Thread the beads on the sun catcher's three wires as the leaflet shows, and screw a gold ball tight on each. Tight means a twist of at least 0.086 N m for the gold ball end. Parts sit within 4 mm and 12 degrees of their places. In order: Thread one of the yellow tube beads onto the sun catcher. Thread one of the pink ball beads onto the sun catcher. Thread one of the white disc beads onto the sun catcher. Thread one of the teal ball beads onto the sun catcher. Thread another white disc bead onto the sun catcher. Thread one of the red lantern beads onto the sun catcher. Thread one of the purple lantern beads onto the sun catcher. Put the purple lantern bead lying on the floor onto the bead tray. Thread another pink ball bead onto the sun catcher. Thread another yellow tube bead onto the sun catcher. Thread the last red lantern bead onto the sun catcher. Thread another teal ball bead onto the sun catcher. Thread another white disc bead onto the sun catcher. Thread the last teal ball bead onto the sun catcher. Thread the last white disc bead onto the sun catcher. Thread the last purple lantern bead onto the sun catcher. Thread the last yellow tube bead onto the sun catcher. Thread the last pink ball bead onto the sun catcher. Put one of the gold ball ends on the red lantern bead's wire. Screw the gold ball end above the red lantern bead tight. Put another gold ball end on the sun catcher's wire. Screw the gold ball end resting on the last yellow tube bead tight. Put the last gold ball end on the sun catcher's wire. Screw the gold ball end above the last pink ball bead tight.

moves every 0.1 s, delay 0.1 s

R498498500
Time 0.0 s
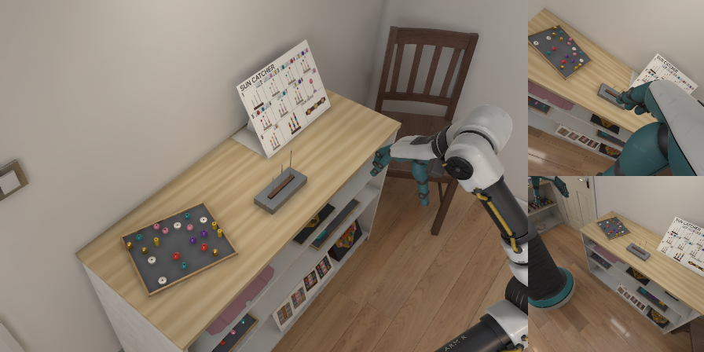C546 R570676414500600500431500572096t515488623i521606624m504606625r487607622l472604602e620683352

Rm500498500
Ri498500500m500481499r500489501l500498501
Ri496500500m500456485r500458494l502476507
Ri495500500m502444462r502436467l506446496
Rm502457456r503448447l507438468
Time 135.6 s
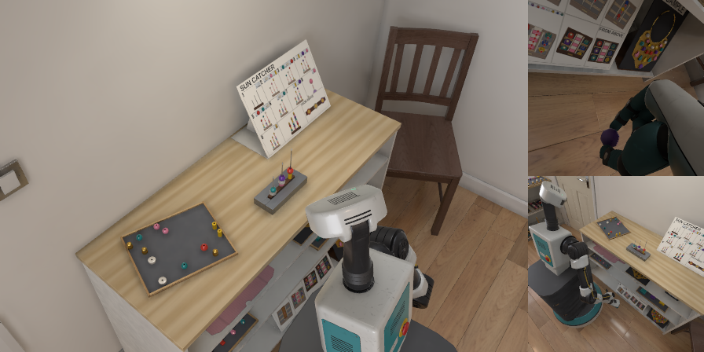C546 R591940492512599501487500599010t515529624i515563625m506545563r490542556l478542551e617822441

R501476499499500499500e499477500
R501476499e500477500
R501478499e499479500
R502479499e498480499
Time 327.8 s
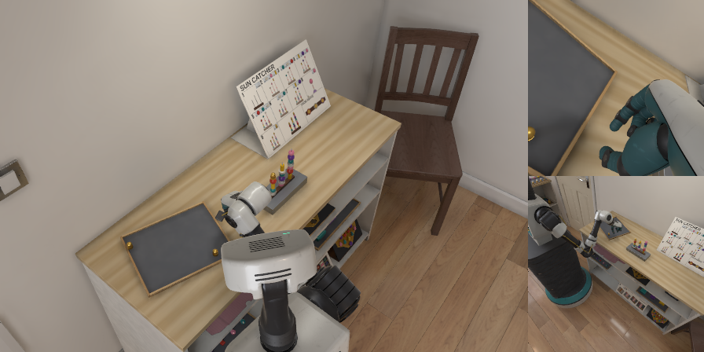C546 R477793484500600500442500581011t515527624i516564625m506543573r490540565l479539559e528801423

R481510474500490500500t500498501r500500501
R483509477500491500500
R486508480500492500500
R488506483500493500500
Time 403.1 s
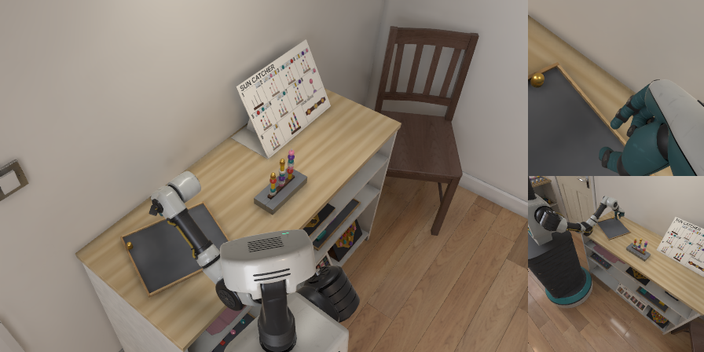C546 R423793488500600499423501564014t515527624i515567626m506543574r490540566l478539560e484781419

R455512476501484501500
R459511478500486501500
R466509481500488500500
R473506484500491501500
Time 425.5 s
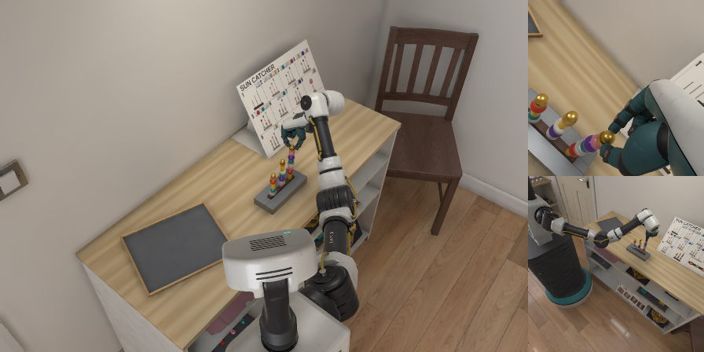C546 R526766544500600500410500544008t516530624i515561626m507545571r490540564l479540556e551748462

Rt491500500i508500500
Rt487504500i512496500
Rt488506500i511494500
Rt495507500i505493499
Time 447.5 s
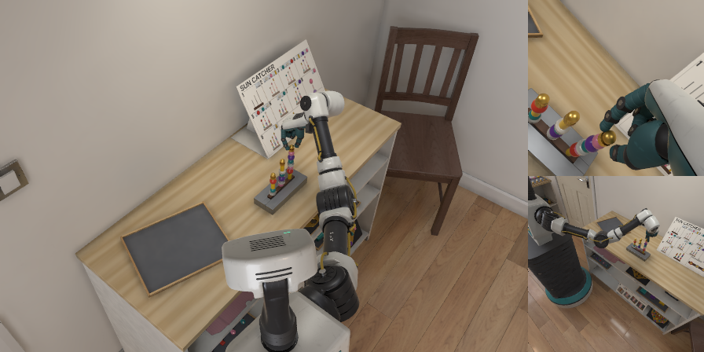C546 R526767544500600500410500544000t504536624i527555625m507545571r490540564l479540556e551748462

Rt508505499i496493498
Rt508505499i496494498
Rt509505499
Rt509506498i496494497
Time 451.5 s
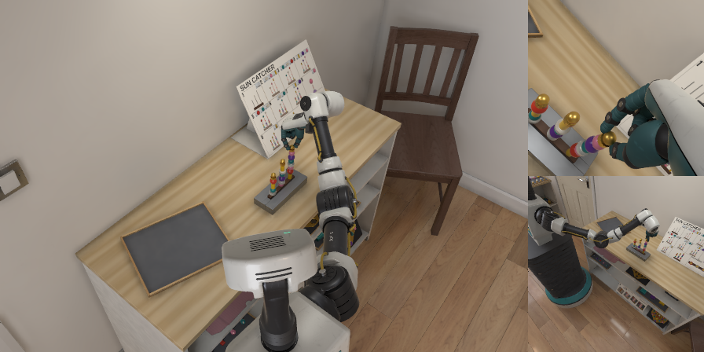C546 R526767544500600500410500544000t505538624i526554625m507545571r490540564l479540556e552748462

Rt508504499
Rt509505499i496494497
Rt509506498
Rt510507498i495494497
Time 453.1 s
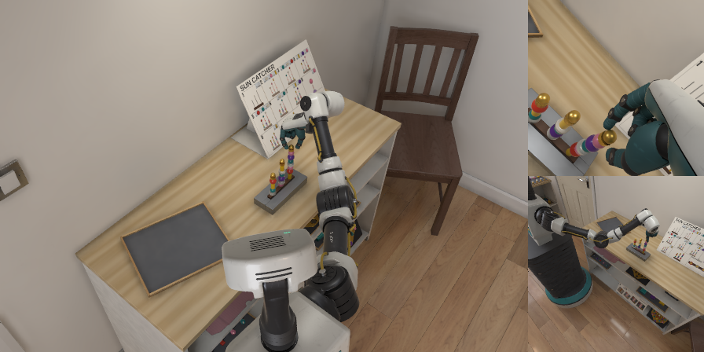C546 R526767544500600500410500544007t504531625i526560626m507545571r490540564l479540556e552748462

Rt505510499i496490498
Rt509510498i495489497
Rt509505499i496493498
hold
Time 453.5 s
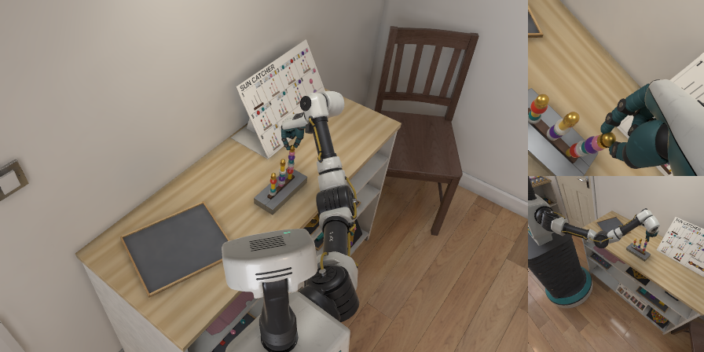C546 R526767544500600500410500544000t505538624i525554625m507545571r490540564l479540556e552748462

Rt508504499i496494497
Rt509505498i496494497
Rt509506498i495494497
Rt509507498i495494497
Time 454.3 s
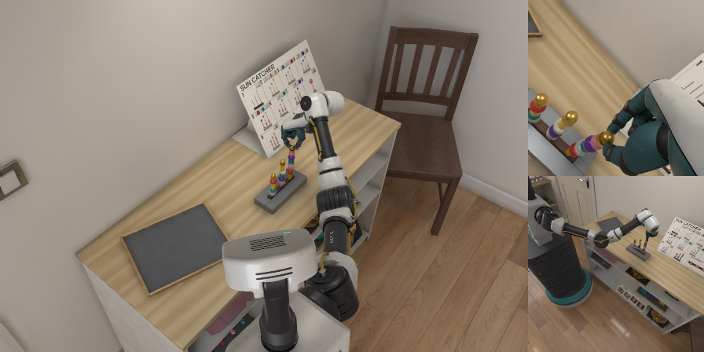C546 R526767544500600500410500544003t513533624i516557625m507545571r490540564l479540556e552748462

Rt503495500i499505500
Rt502495500i499506500
Rt498496500i503504500
Rt491500500i508500500
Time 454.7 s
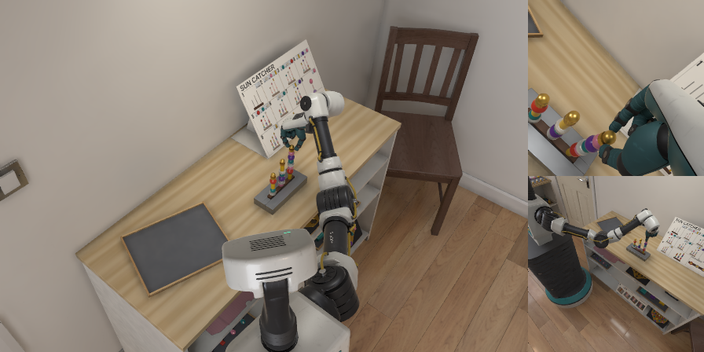C546 R526767544500600500410500544010t516529624i515562625m507545571r490540564l479540556e552748462

Rt487504500i512496500
Rt488506500i510494500
Rt495508500i504493500
Rt503509500i498491499
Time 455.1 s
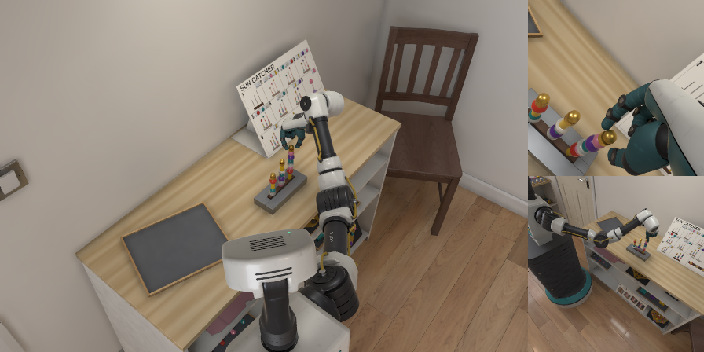C546 R526767544500600500410500544005t503532624i528559626m507545571r490540564l479540556e552748462

Rt508511499i495490498
Rt509506500i495492498
Rt508505499
Rt508505499i496494497
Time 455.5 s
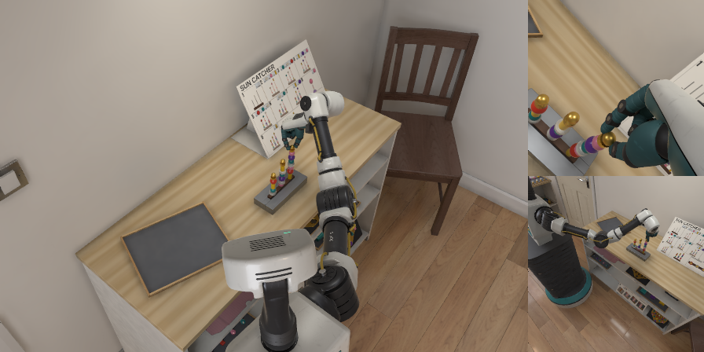C546 R526767544500600500410500544000t506537625i525554626m507545571r490540564l479540556e552748462

Rt508506498i496494497
Rt509506498i496494497
Rt510507498i496493497
Rt510508497i496492497
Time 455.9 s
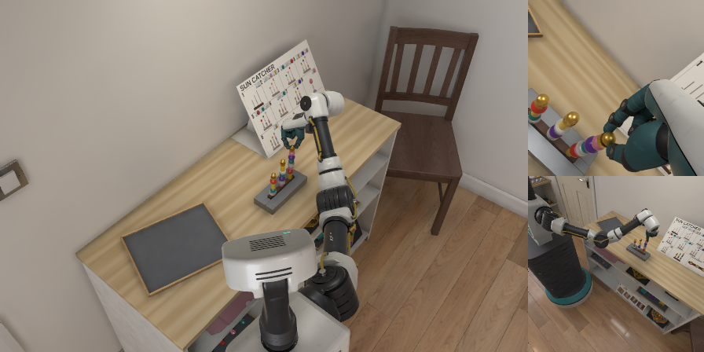C546 R526767544500600500410500544002t509534625i521556626m507545571r490540564l479540556e552748462

Ri496492497
Rt508510497
Rt504500500i498502500
Rt503497500i500504500
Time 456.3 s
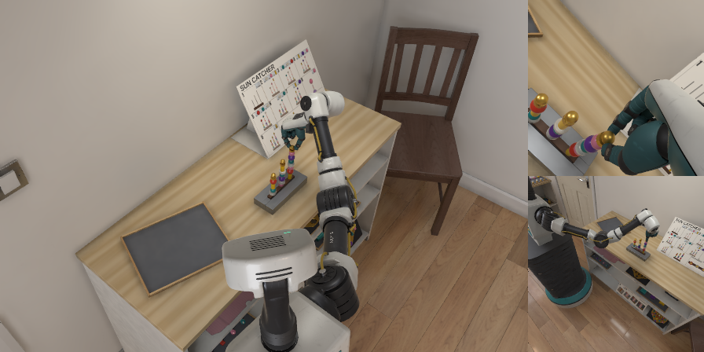C546 R526767544500600500410500544004t514532625i516557626m507545571r490540564l479540556e552748462

Rt502495500i499506500
Rt499496500i501504500
Rt493499500i505502500
Rt488503500i510498500
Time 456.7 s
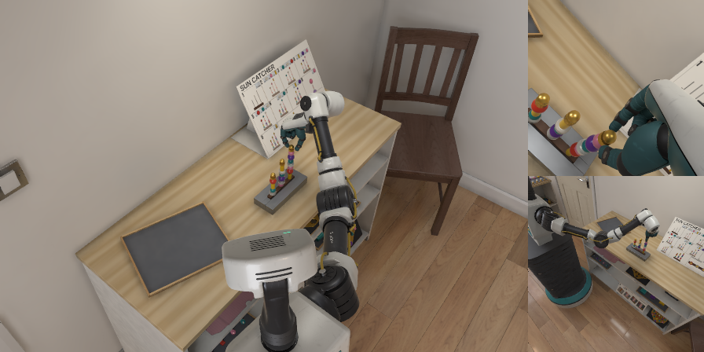C546 R526767544500600500410500544011t516528625i515562626m507545571r490540564l479540556e552748462

Rt488506500i512495500
Rt493507499i508493499
Rt500508499i501492499
Rt506510499i495490498
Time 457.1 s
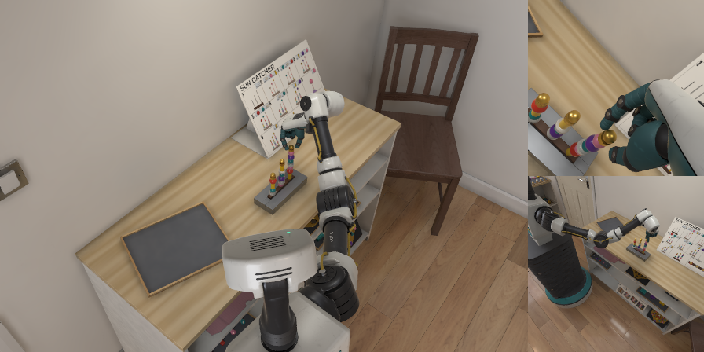C546 R526767544500600500410500544003t503534625i528557625m507545571r490540564l479540556e552748462

Rt508510499i494490498
Rt508505500i496493498
Rt508505499
Rt508505499i496494497
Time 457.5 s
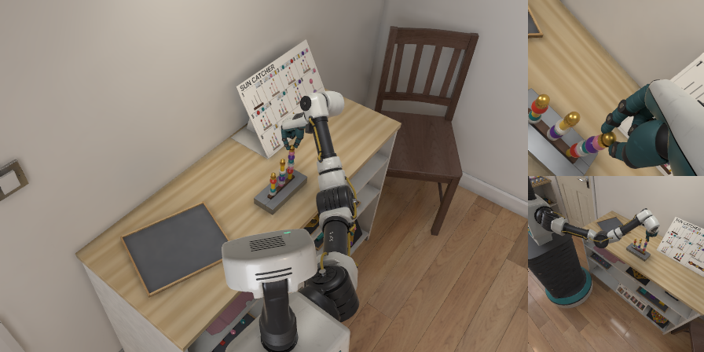C546 R526767544500600500410500544000t506537625i525555626m507545571r490540564l479540556e551748462

Rt509506498
Rt510506498i495493497
Rt510507497i495493496
Rt510508497i496492497
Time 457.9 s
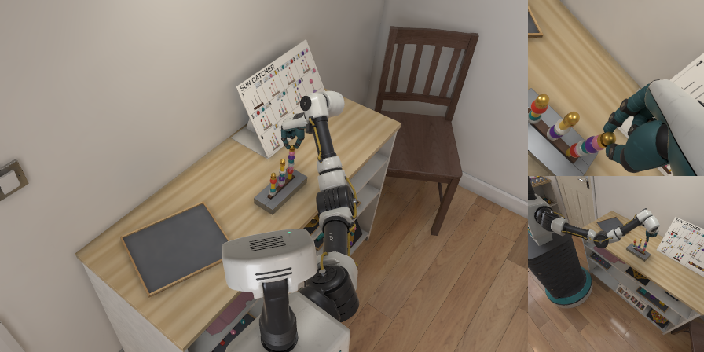C546 R526767544500600500410500544002t509534625i521557626m507545571r490540564l479540556e551748462

hold
hold
R500498497t503499500i499502500
Rt502496500i498506500
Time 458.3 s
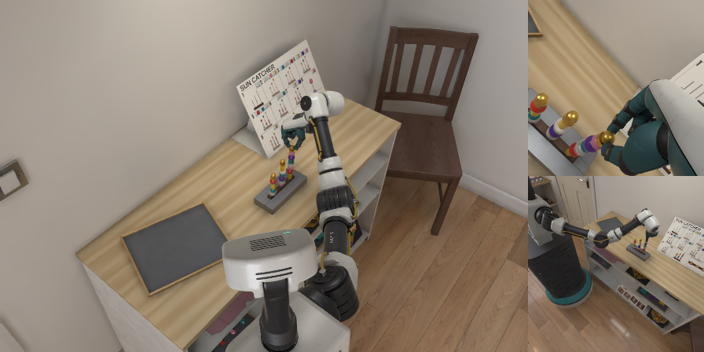C546 R526767544500600500410500544004t514532625i517558626m507545571r490540564l479540556e552748462

Rt501496500
Rt496497500i503503500
Rt491501500i509499500
Rt487504500i512495500
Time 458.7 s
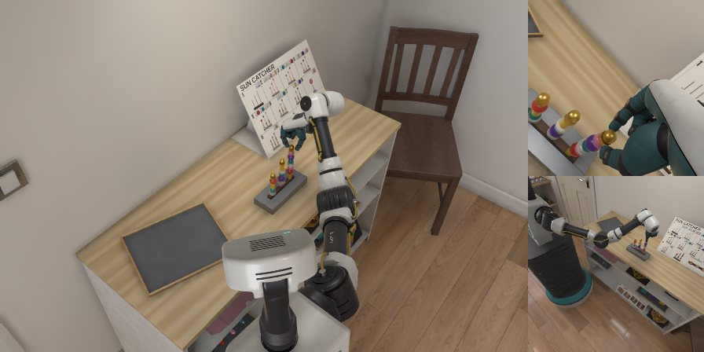C546 R526767544500600500410500544011t514528625i517563626m507545571r490540564l479540556e552748462

Rt490507500i509494500
Rt497508499i504493499
Rt504509499i497491498
Rt508510499i494489497
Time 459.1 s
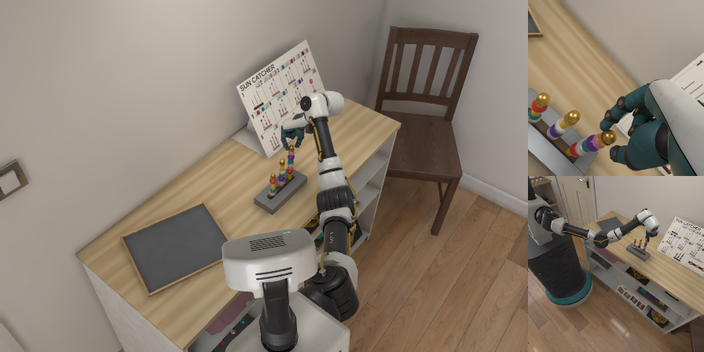C546 R526767544500600500410500544002t503534625i528557626m507545571r490540564l479540556e552748462

Rt508506500i495493498
Rt508505500
Rt509505499i497494498
Rt509505498i496494497
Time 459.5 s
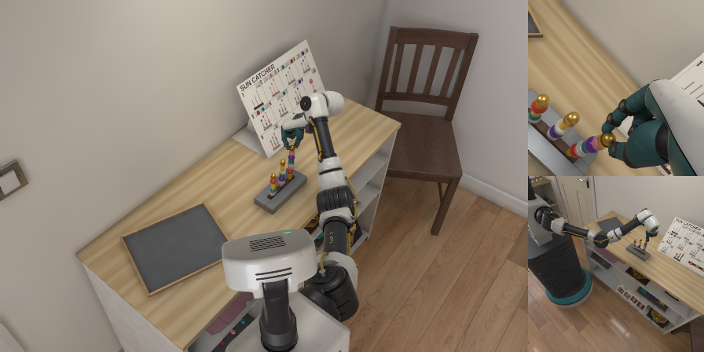C546 R526767544500600500410500544000t506537625i524555626m507545571r490540564l479540556e552748462

Rt510506498i496493497
Rt510507497i496493496
Rt509508497i496492497
Rt509509497
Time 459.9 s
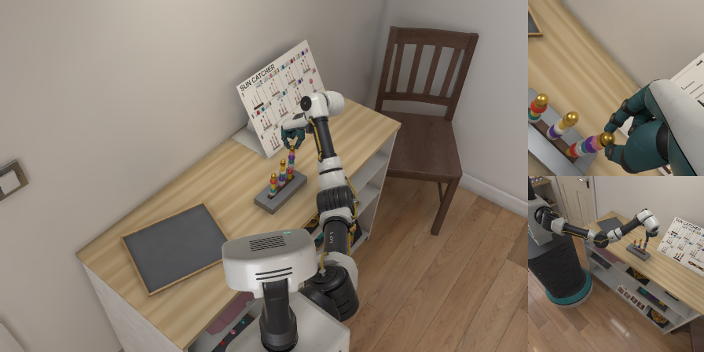C546 R526767544500600500410500544003t510534625i520557626m507545571r490540564l479540556e552748462

hold
Rt504499500i498502500
Rt503497500i498505500
Rt503495500i499506500
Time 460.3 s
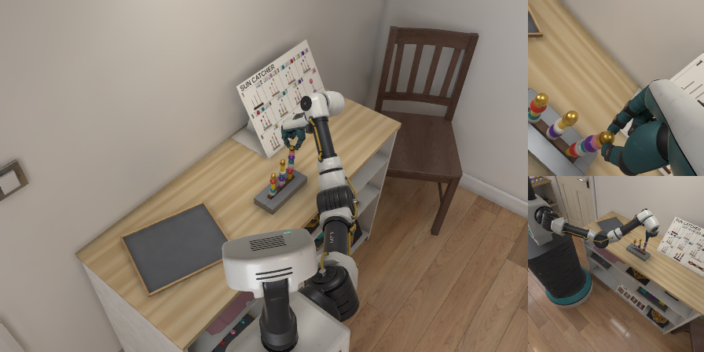C546 R526767544500600500410500544005t514532625i516558626m507545571r490540564l479540556e552748462

Rt499497500i502504500
Rt492499500i507501500
Rt488503500i511497500
Rt488506500i511494500
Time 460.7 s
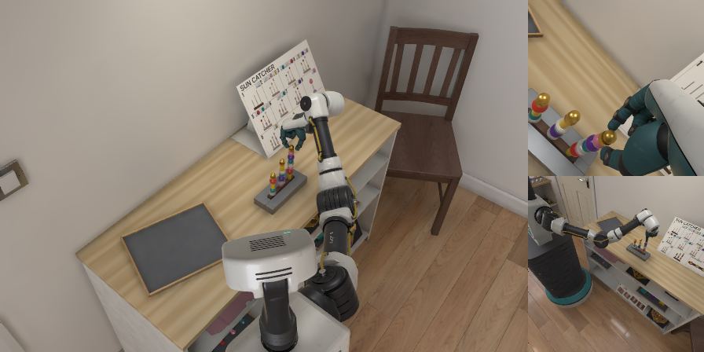C546 R526767544500600500410500544011t512528625i520563626m507545571r490540564l479540556e552748462

Rt494507500i506493500
Rt501509499i499492498
Rt507510499i495490498
Rt508510498i494490497
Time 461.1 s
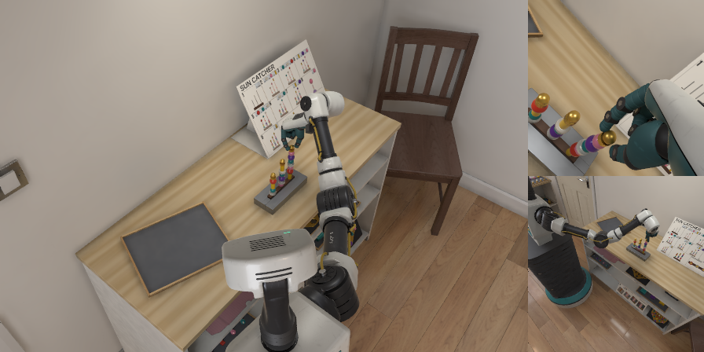C546 R526767544500600500410500544000t504537624i527555625m507545571r490540564l479540556e552748462

Rt508505499i496493498
Rt508505499i496494497
Rt509505499
Rt509506498i496494497
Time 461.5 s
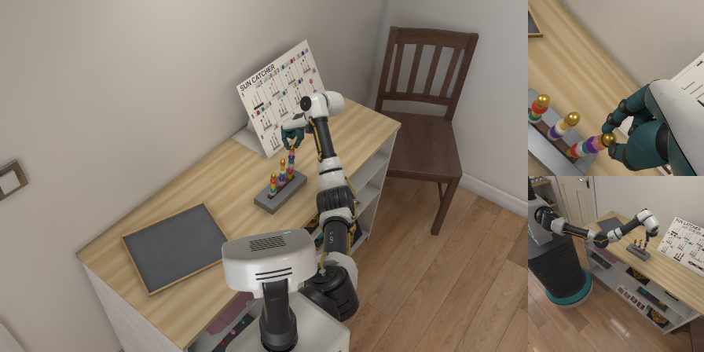C546 R526767544500600500410500544000t506536624i524555626m507545571r490540564l479540556e552748462

Rt510507498i496493497
Rt510507498i495493497
Rt510508497i496492497
hold
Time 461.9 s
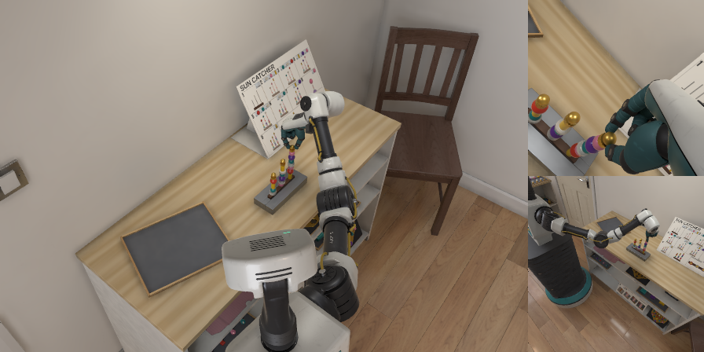C546 R526767544500600500410500544003t510533625i518557626m507545571r490540564l479540556e552748462

Rt508510497
Rt504507498i500495498
Rt504500500i500502500
Rt503496500i499506500
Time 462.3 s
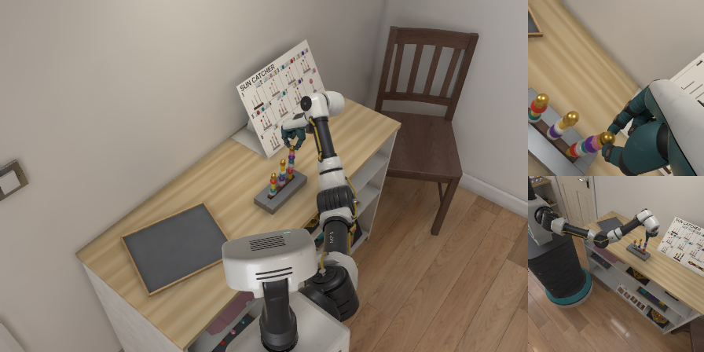C546 R526767544500600500410500544004t513532624i516558625m507545571r490540564l479540556e552748462

Rt503496500
hold
Rt500498500
Rt499499500i500501500
Rt500501500i500501500
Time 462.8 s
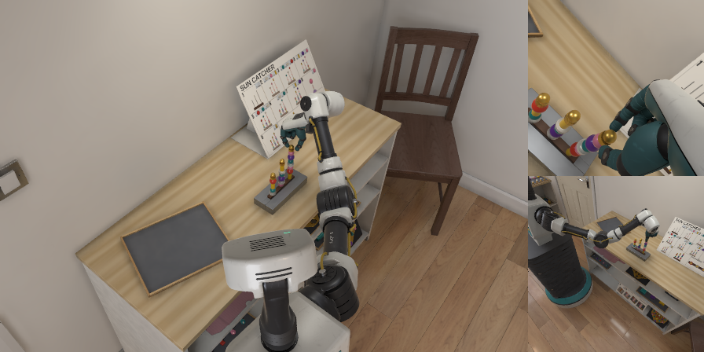C546 R526767544500600500410500544011t516528624i515563625m507545571r490540564l479540556e552748462

Rt499501500m500500501r500500501l500500501
Ri500501500m499500502r500500502l500500502
Ri500501500
Rr500500502
Rt499499500i500503500m500499501
Rt499491502i500511502m500497510
Rt499478502i502520502m499509532
Rt500466500i505529501m498537548l500499501
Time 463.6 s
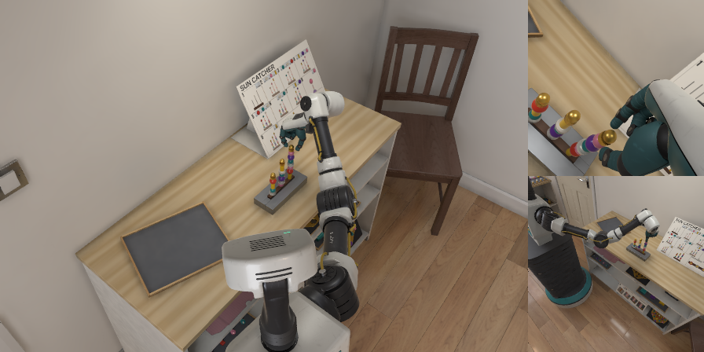C546 R526767544500600500410500544018t515524625i515571627m506543579r490540566l478540558e552748462

Rt501471498i506525499m498559541
Rt501482497i506520497m501552521
Rt500490498i504512497
Rm502511499
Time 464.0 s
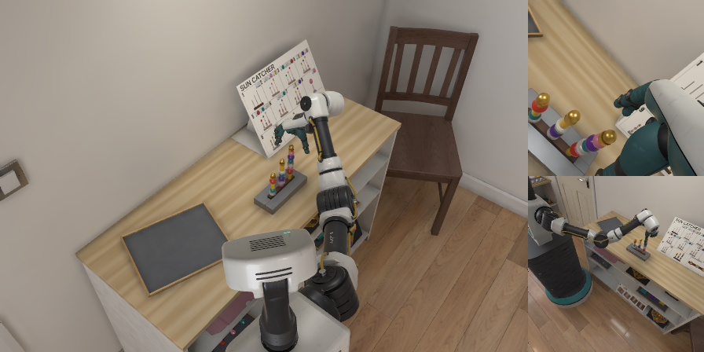C546 R526767544500600500410500544093t515492624i522601626m505600626r490540566l478539559e552748462

hold
hold
hold
Rt500514502i500492501m500492500
Rt500518502i500488501m500488500
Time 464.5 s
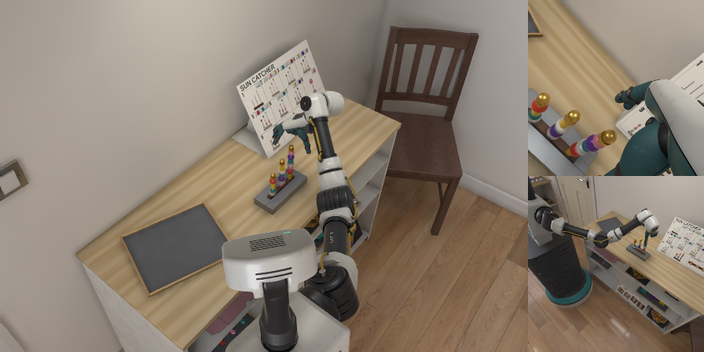C546 R526767544500600500410500544096t515488623i524606624m506606625r490540566l478539559e552748462

Rt500516501i500488500m500488500
Rt500511500i500494499m500488500
Rt500512500i500492499m500488500
Rt500514500i500488500m500488500
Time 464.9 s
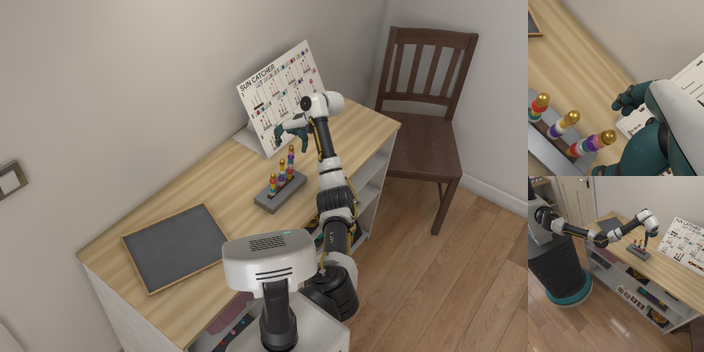C546 R526767544500600500410500544071t515506625i523592625m506592625r490540566l478539559e552748462

Rt500513500m500488500
Rt500510500i500488500m500488500
Rt500509500i500488500m500488500
Rt500502500i500488500m500489500
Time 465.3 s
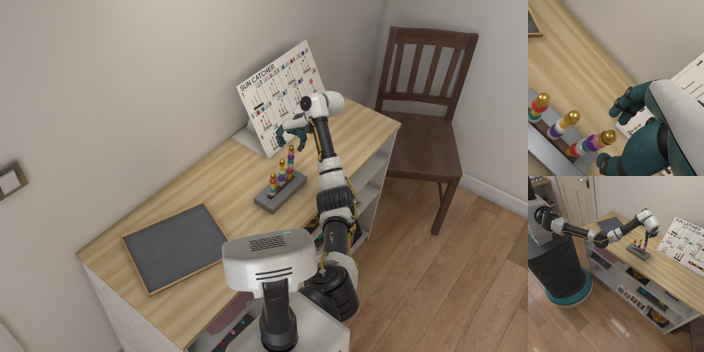C546 R526767544500600500410500544042t515521625i523580625m506577625r490540566l478539559e552748462

Rt500503500i500495500m500495500
Rt500503500i500495500m500496500
Rt500504499i500499499m500499499r500500499
Rt500502500i500498500m500499500
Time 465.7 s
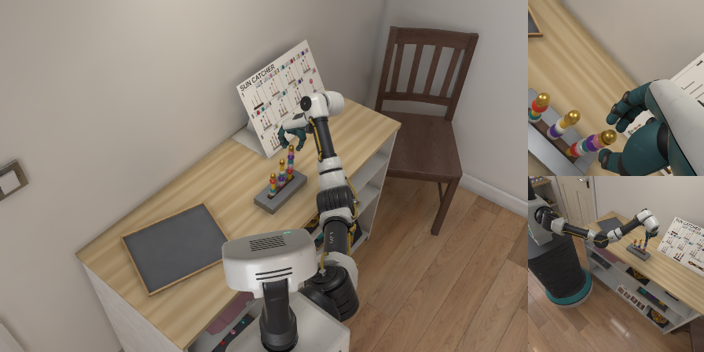C546 R526767544500600500410500544028t515526625i523569626m506567625r490540566l478539559e552748462

Ri500498500
R500498498501498500500
R500498497501496499500r500500501
R500498497500495499500
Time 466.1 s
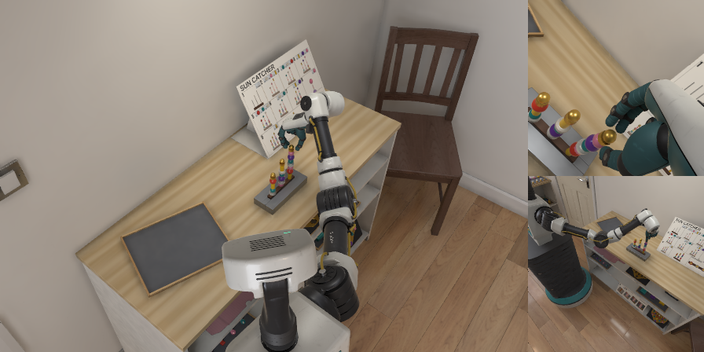C546 R526767544500600500409500542024t515528625i523566625m506566625r490540566l478539559e552748462

R500498497500495500500
R500498497500495500500
R501498497501495500500
R500497497501496500500
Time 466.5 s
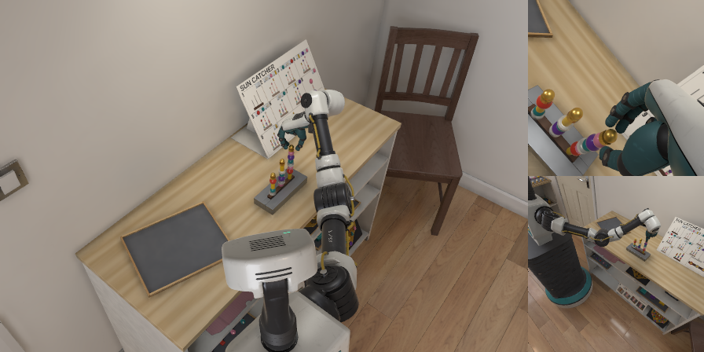C546 R526767544500600500407500536023t515528625i523566625m506566625r490540566l478539559e549746463

R500498497500497500500
hold
hold
hold
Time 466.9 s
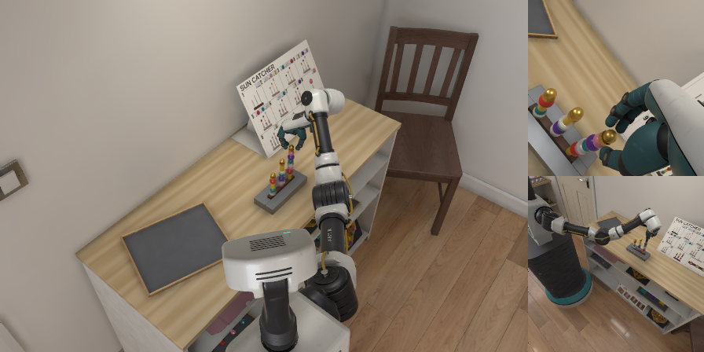C546 R526767544500600500405500533023t515528625i523566625m506566625r490540566l478539559e548745464

Rt500506500i500495500m500495500
hold
Rt500506500i500495500m500495500
Rt500506500i500495500m500495500
Rt500506500i500495500m500495500
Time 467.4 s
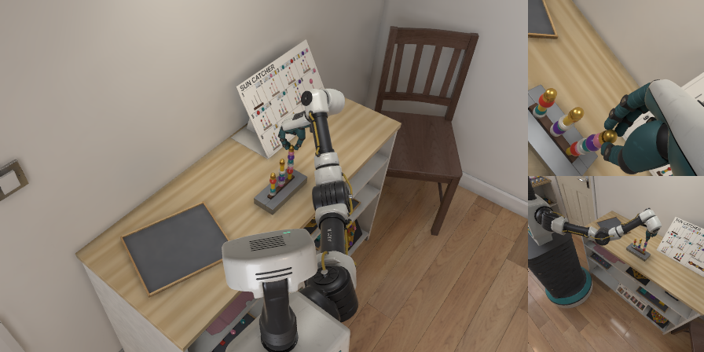C546 R526767544500600500405500533013t515533625i523561626m506561625r490540566l478539559e548745464

Rt500501500i500500499m500495500
Rt500500499i500500499
Rt501511496i499494498m500497498r500500499
Rt502520493i499490497m500494496r500500497l501500498
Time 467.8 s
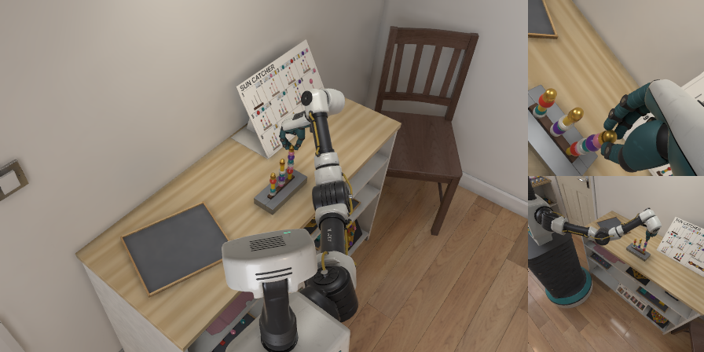C546 R526767544500600500405500533011t515533625i524560625m506557626r490540566l478539559e548745464

Rt502521493i498490497m500494496
R501497497501502500500t502519494i498490497m500493496r500500497l501501497
R501497497501510500500t502518494m499492496r500500497
R501498498500518500500l501500498
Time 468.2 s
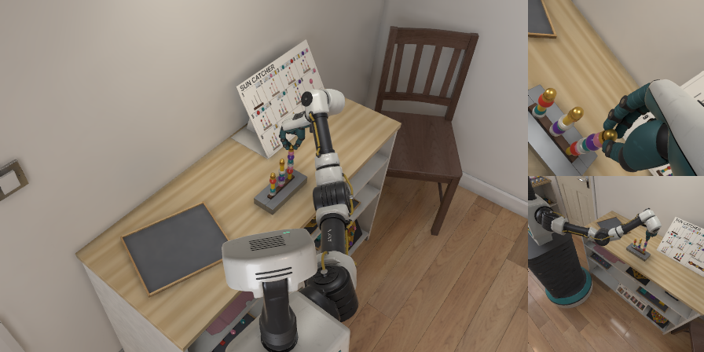C546 R526767544500600501406500535008t515536625i524560626m507559625r491540563l479540557e549745463

R500498498500521500500m499491496r500500497l500500498
R500498498500521500500
R499498497501521500500t504518494r500500497l500500498
R500498498500522500500
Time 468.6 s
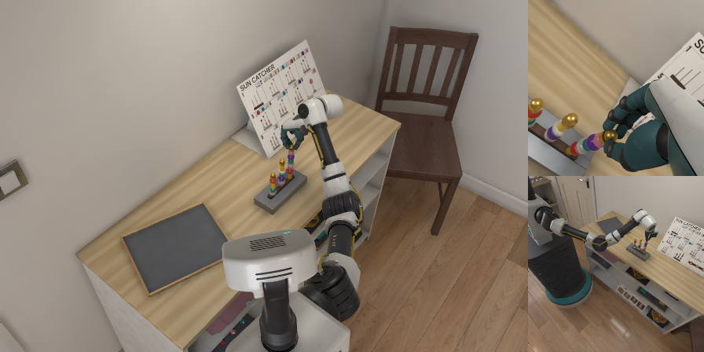C546 R526767544501600500420500560007t512537624i524559626m506558625r491540560l479540554e556752460

R500498498500522500500t506518494m500491496r499501497l500501498
R500498498500522500500i498491497l500501498
R500498498500521500500t508519493m500490495
R500498498500521500500t508520493i498490497r500501499l500501499
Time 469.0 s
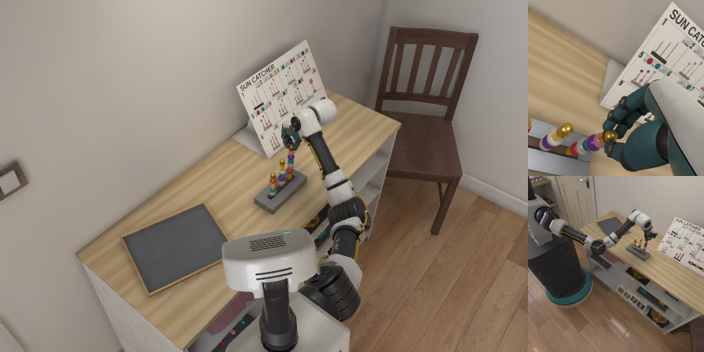C546 R526767544501600501441500581007t512537624i524558625m506558625r490540557l479541552e561756458

R500498498500522500500i497490496r500502499l500501499
R500498498501522500500t508521492i497489496m499489495
R500498498500521500500
R500498498500521500500r500501500
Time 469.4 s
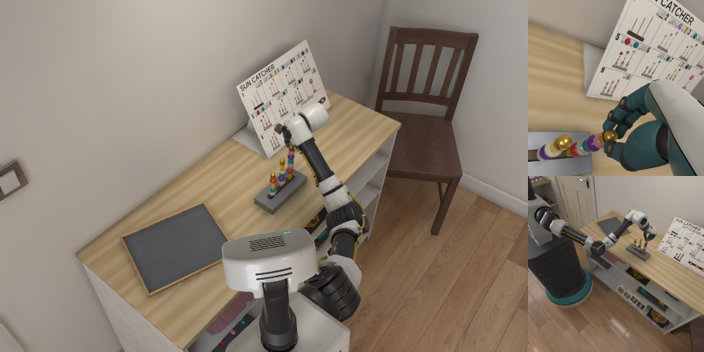C546 R526767544500600501468499595006t512537624i524558626m506558625r490542556l478542551e560760456

R500498499500521500500t509523491i497488495m500489494
R500498498500522499500t509524490
R500498498500522499500
R500498498500522500500m500488494
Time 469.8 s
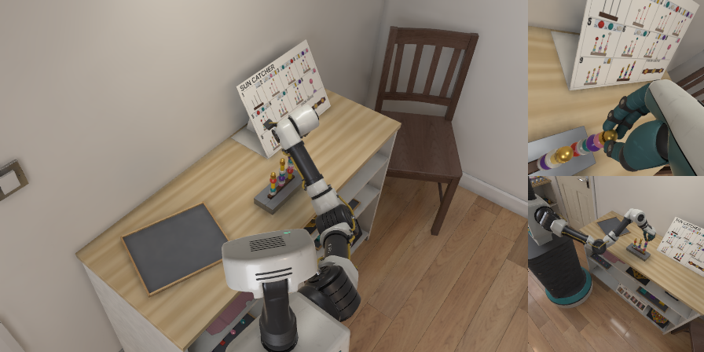C546 R526767544500600501497499600006t513537624i524558625m506558625r490543556l478542551e553763457

R500498498500521500500
R500498498500521500500
R500498498500522499500
R500498499500520500500
